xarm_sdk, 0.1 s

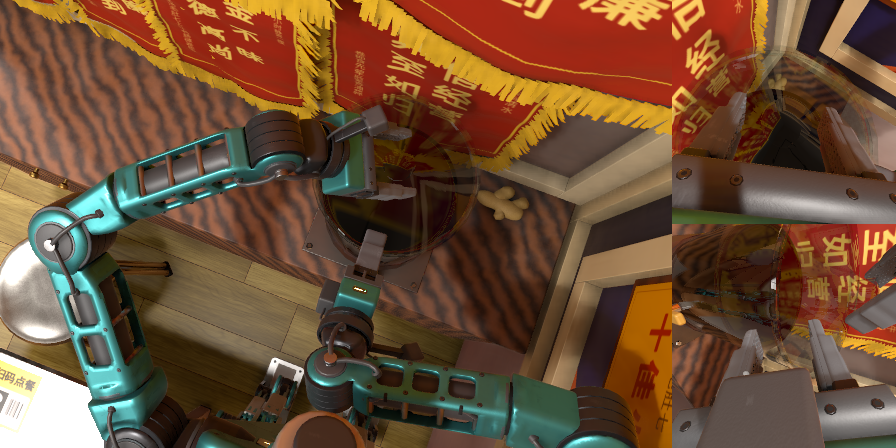R 395 24 370, 80 4 -59, 59 3 81, 47. L 518 29 414, 31 -68 -67, -91 -41 -1, 70. Camera 293 28 1267, 14 6 -99, 36 -93 -1
right.set_servo_cartesian([394.7, 23.6, 370.2, 126.3, 0.0, 93.1])
right.set_gripper_position(424)
left.set_servo_cartesian([517.9, 28.5, 414.3, -179.4, -48.1, -66.0])
left.set_gripper_position(633)

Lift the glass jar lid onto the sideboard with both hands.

right.set_servo_cartesian([394.5, 23.5, 370.3, 126.3, 0.0, 93.1])
left.set_servo_cartesian([517.8, 28.7, 414.4, -179.4, -48.1, -66.0])
left.set_gripper_position(271)
